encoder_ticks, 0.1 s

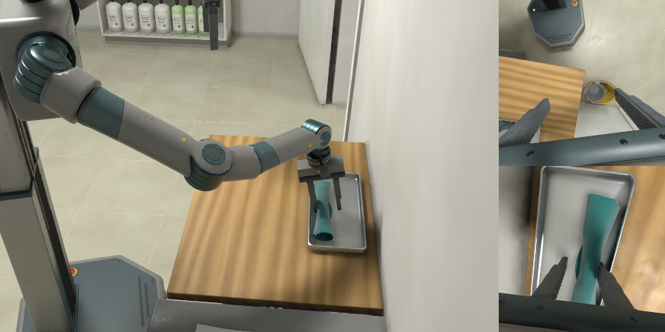R joints 59 27 -64 60 53 -77 -46, 783 -291 27, 20 -5 -98, -95 25 -20, 56. L joints 100 40 -82 115 -77 100 -103, 524 179 380, 0 0 -100, 0 100 0, 128. Torso joints 847. Camera 300 -1479 1128, 16 78 -60, 98 -21 0
2724,2355,1324,2731,2651,1174,1525,56,3185,2508,1117,3362,1173,3184,873,128,847

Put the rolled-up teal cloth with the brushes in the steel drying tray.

2734,2346,1326,2704,2654,1176,1510,56,3185,2508,1117,3362,1173,3184,873,128,847
